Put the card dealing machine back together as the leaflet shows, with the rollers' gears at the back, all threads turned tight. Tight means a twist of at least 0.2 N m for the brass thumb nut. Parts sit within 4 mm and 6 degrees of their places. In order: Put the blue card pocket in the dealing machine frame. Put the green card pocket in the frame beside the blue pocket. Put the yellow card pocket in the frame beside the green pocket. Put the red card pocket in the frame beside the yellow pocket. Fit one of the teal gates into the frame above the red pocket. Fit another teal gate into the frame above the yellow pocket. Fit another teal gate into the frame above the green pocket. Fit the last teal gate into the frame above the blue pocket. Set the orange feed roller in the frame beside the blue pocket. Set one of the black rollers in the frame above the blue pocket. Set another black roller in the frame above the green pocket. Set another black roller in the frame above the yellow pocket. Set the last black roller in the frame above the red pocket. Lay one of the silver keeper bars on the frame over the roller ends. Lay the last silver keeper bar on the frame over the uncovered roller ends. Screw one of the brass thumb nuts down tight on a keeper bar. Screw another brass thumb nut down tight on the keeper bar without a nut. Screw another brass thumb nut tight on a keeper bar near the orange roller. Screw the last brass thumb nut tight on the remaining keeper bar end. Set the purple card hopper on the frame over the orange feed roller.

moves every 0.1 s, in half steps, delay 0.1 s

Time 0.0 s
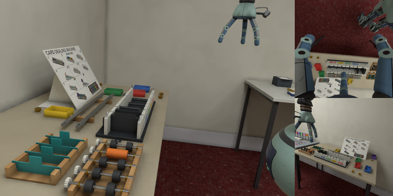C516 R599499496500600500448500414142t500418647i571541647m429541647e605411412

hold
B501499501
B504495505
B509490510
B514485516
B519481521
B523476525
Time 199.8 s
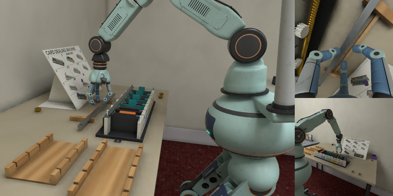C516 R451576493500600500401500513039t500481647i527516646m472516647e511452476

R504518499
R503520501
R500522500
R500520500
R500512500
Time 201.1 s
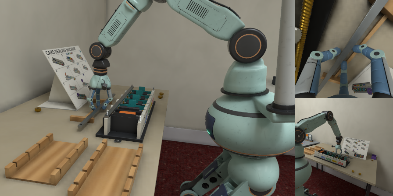C516 R452582493500600500401500513037t500484647i527516646m472516647e509456476

Rt500507498
Rt500507498
Rt500506499i501499501m500499500
Ri501497501m500497500
Ri502496501m500496500
Ri501494499m500494499
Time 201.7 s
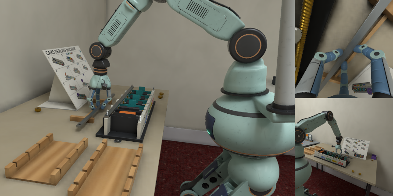C516 R452582493500600500401500513035t500489647i528517647m472517647e509456476

Rm500494499
Rm500494498
hold
hold
hold
hold
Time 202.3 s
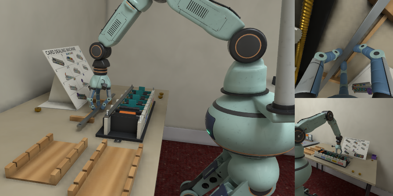C516 R452582493500600500401500512035t500488648i528516647m472516646e509456476

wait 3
R500482500
R504462499
R515440497
R527430494
R545428492
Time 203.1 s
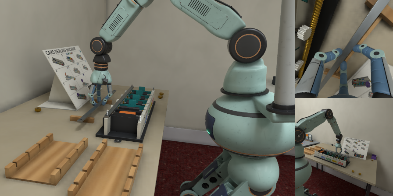C516 R453575493500600500401500513035t500487648i528516647m472515646e512450475

R562438488
R578450484
R590460484
R599470483
R600476482499500496500
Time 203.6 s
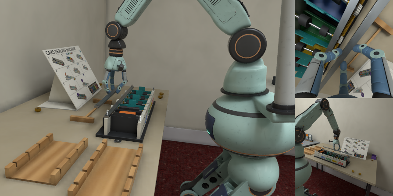C516 R471560490500600500401500512035t500487648i528516647m472515646e527432472

R603482482
R605488481
R600502482499500498500
R590516484
R557526489
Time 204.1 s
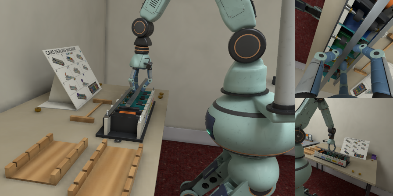C516 R496556485501600500401501512035t500487648i528516647m472515646e543420468

R526530495
R508522497
R500506500
hold
hold
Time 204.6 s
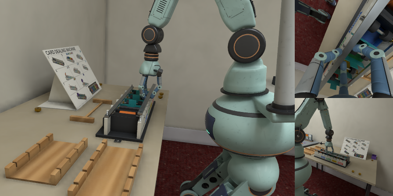C516 R507562483501600500401501512035t500487648i528516647m472515646e542421469

hold
R498500501499500496500
R498502501499500491500
R498502501498500489500
R497500499498500489500
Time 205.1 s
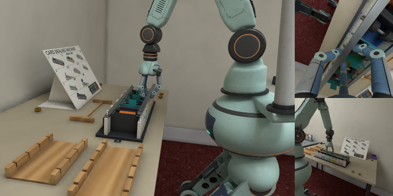C516 R507562483505600499401505512035t500487648i528516647m472515646e541422469

R498500501498500489500
R498502501501498490500
R498502501499498491500
R497500499499500491500
R500500500
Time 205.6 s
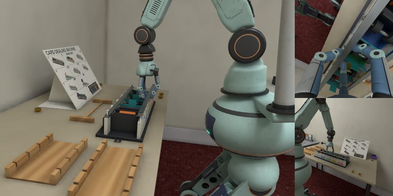C516 R506562483514599498402514511035t500487648i528516647m472515646e537424470

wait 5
R500500500
hold
hold
R499500498
hold
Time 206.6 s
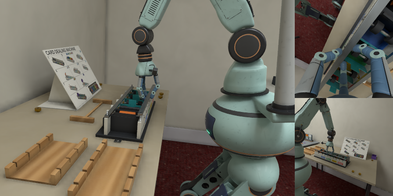C516 R506563483516599498402516512035t500487648i528515647m472515646e536425470

R500500500
hold
hold
R500498500500498500500
R502498499
hold
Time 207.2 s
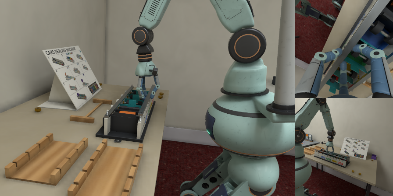C516 R506563483516599498402516511035t500487648i528515647m472515646e536425470

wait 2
R500500500
R498502501
R498504501
hold
R500502500
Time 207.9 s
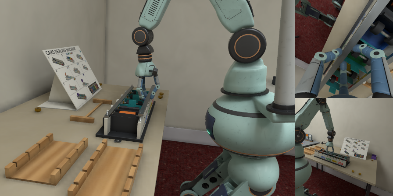C516 R506563483516599498402517511035t500487648i528515647m472515646e536425470

R500502500
hold
hold
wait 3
R500504500
R500510500
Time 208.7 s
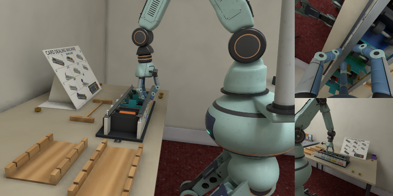C516 R506564483516599498402516511035t500487648i528516647m472515646e536425470

R500514500
R500514500
R502512499
R502510499
hold
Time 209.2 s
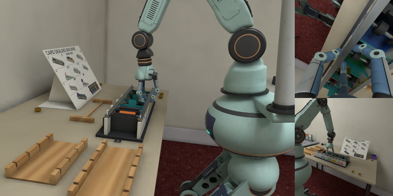C516 R506567483516599498402517511035t500487648i528516647m472515646e533427471

hold
hold
Rt500496499i503502500m496503500
Ri504503500
Rt500496499i505502500
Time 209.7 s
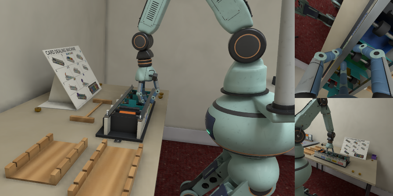C516 R507568483516599498402516511037t500486648i528516647m471515646e533428471

Rt500495500i502501500m498501500
Ri499499500m499500500
Ri498499500
Ri498499500m500499500
Rm500499501
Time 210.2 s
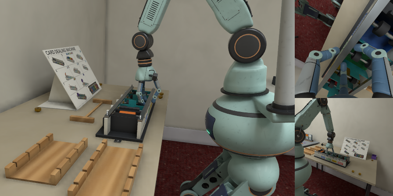C516 R507568483516599498402516511045t500479647i531517647m469517646e533428471

Rt500501500
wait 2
Rm500501499
R501498502m499501499
R501484502
R505466504498498501500
R521460517498488501500
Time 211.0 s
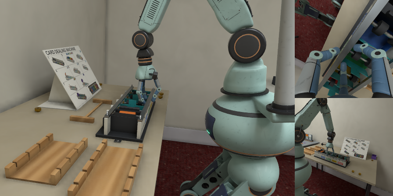C516 R507565484516599498402516511044t500480647i530517647m468517645e534427471

R541466533497478502500t500501500m501500501
R554482546497472502500i500501500
R560498551497470502500t500502500m501501501
R562508555498466504500i501501500
R565512555496464505500
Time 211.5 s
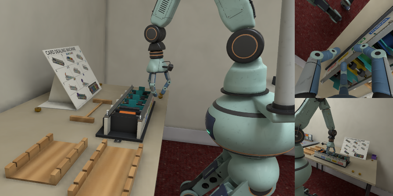C516 R517560493514599498401514491043t500482647i530518647m469517646e544421473

R564514556497464502500
R559514557497466502500
R555514557498466504500
R546512558499466503500
R536512562499464503500
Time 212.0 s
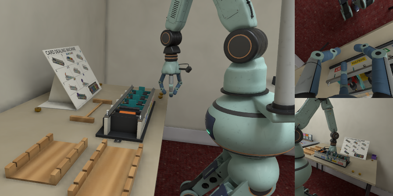C516 R534563508510599497409508460043t500483647i531518647m469518646e548421482

R530514564499464503500
R521514565499464503500
R512514566499466503500
R505512569499466503500
R495512573499464503500
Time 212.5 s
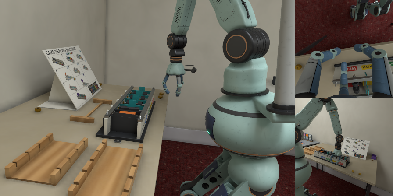C516 R541567527507600498429504430043t500483647i531518647m469518646e550425493

R486514574501464504500
R480514575501464504500
R475512574501466504500
R470512578501466504500
R467514577499466503500
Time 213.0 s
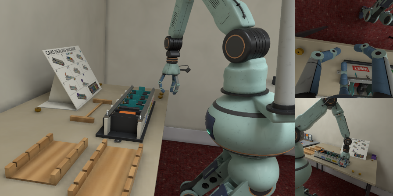C516 R536571547504600499455501411043t500483647i531518647m469518646e549432505

R467514577499466503500
R467516574501466504500
R470520568503470505500
R479524548502480503500
R489524527501488502500
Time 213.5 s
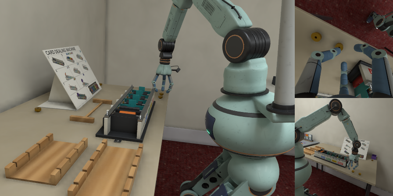C516 R527576567501600500484500401043t500483647i531518647m469518646e547443516

R496516512
hold
hold
R499500498
hold
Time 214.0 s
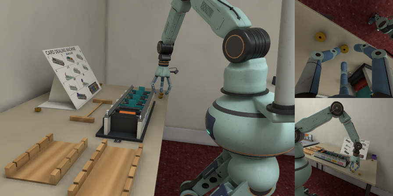C516 R526578569500600500487500401043t500483647i531518647m469518646e546447519

hold
R499506498t500486500i496497500m504497500
R499512498
R499520498
R499526498
R500526500i499500500
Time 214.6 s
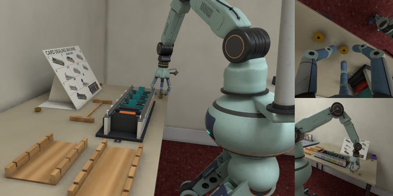C516 R526581569500600500487500401046t500470647i528516647m473516646e545449519

R500522500
R500514500
hold
hold
hold
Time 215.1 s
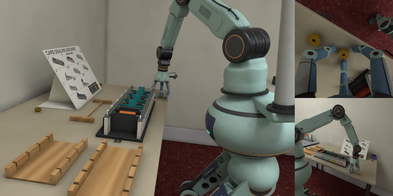C516 R526586569500600500487500401046t500469647i527516647m473515646e544452521

Rt500513499i490494500m510494500
hold
Rt500509500i492496500m508496500
Rt500507497i491495496m509495496
Rt500514494i482490491m517490491
Rt500511495i486491492m514492493
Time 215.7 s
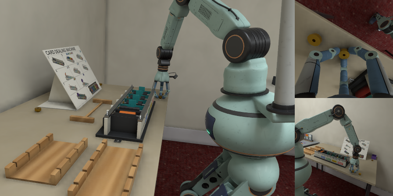C516 R526586569500600500487500401024t500481646i517510646m483510646e544452521

hold
Rt500511495
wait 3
Ri487491493
Rm513492493
hold
Rt500512495i486491493
hold
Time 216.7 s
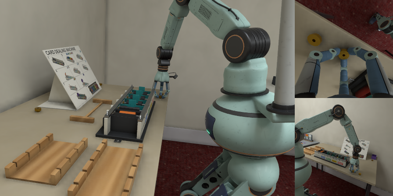C516 R526586569500600500487500401020t500482646i516510646m484509645e544452521

Rt500512494i486491492m514491492
hold
R500498500
R500482500500498500500
R499462498
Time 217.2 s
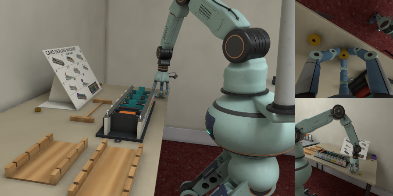C516 R526585569500600500487500401020t500482646i516510646m484509645e544452521

R497442492i486490492
R495428484500498500500t500513494
R487424470500494500500
R480428456499490498500
R472440439501486497500
